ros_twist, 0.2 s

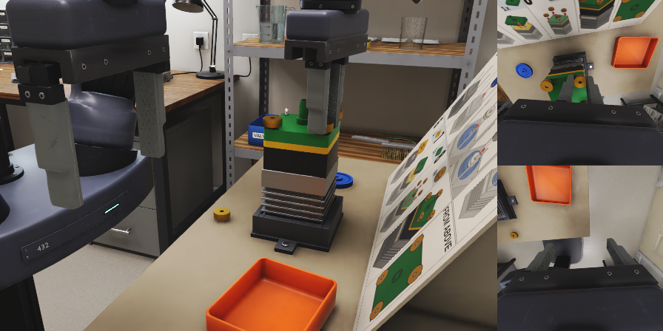R 452 -194 176, 0 0 -100, 10 -99 0, 96. L 545 48 163, 1 -1 -100, -14 -99 0, 22. Camera 691 -430 301, -42 83 -37, 89 46 0

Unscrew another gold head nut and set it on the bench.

right_twist: {linear: {x: 0.000, y: 0.000, z: 0.000}, angular: {x: 0.00, y: 0.00, z: 0.00}}
right_gripper: {position: 0.096}
left_twist: {linear: {x: -0.001, y: -0.003, z: 0.001}, angular: {x: 0.01, y: 0.00, z: 2.26}}
left_gripper: {position: 0.000}
